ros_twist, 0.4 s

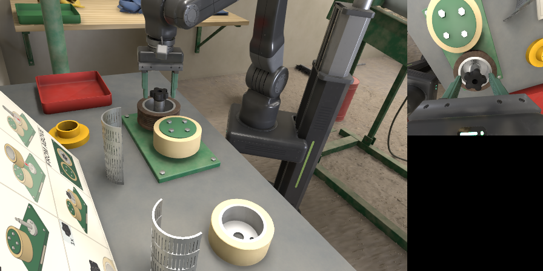R 378 334 121, -1 0 -100, 94 35 -1, 63. Camera 205 1061 494, 4 -83 -56, -99 -13 11

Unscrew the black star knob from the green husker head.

twist: {linear: {x: 0.000, y: -0.001, z: -0.002}, angular: {x: 0.00, y: 0.00, z: 0.06}}
gripper: {position: 0.037}
